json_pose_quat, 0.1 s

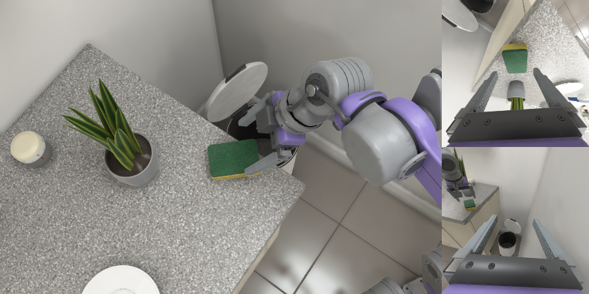R 446 -126 1100, 76 55 -34, 59 -81 0, 80. L 515 297 959, 23 44 -87, -92 38 -6, 80. Camera 273 413 1665, 35 -10 -93, -47 -88 -9
{"right": {"position": [0.446, -0.126, 1.100], "rotation": [0.176, -0.778, -0.254, -0.547], "gripper": 0.080}, "left": {"position": [0.515, 0.297, 0.959], "rotation": [0.228, -0.543, 0.799, 0.120], "gripper": 0.080}}

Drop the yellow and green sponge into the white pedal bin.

{"right": {"position": [0.446, -0.127, 1.100]}, "left": {"position": [0.517, 0.299, 0.952], "rotation": [0.224, -0.543, 0.800, 0.120]}}
